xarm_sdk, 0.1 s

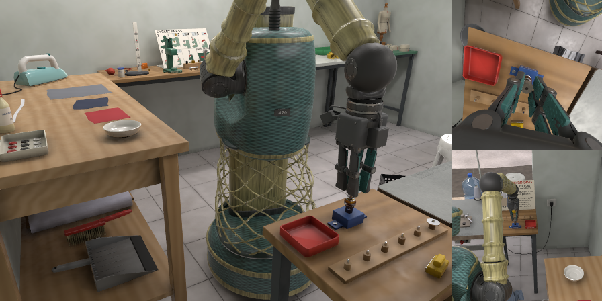R 790 -35 94, 0 0 -100, -35 94 0, 19. Base. Camera 1363 -382 420, -92 13 -38, 15 99 -1
arm.set_servo_cartesian([789.5, -34.7, 94.3, 179.8, 0.0, -159.7])
arm.set_gripper_position(143)
base.move(0.0, 0.0, 0.0)

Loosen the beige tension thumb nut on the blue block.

arm.set_servo_cartesian([789.7, -34.7, 94.1, 179.8, 0.0, -146.1])
arm.set_gripper_position(71)
